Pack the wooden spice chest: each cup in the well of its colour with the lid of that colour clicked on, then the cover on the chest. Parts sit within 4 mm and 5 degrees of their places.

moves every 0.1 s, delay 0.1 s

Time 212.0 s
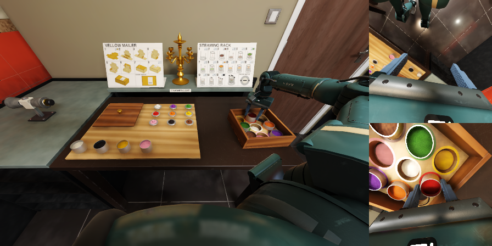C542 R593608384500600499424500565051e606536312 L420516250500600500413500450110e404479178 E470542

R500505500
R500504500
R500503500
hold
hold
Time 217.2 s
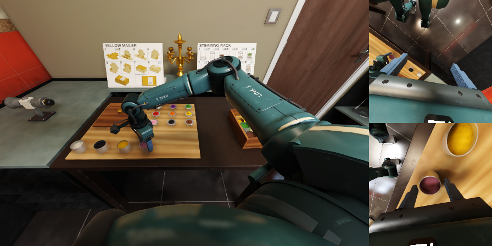C542 R457610336500600500430500571066e528530337 L420516250500600500413500450110e404479178 E470542

hold
hold
hold
hold
R500495500
R500487500
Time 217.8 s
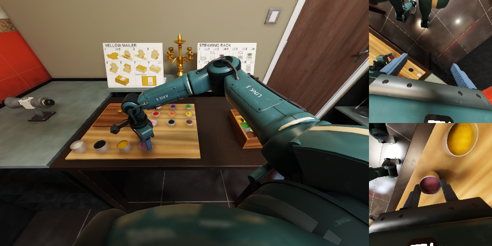C542 R457610336500600500430500571051e528530337 L420516250500600500413500450110e404479178 E470542

R503475500
R509464501e514478500
R521459502e525476501
R535462504500499500500e537477501
R549473505
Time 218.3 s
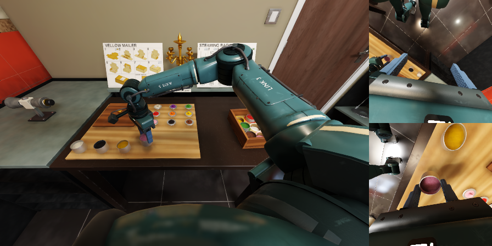C542 R461596337500600500430500571051e534522337 L420516250500600500413500450110e404479178 E470542

R560484507
R566493508499499499500
R569498508499498499500
R570500508e567507483
R570501508500499499500e565509477
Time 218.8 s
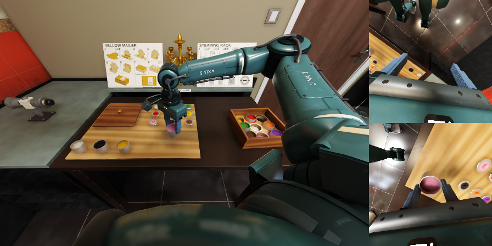C542 R492588340500600500428500569051e566519335 L420516250500600500413500450110e404479178 E470542

R570501508e563513471
R570501508500499499500
R570501508
R570501508500499499500
R570500508500498499500
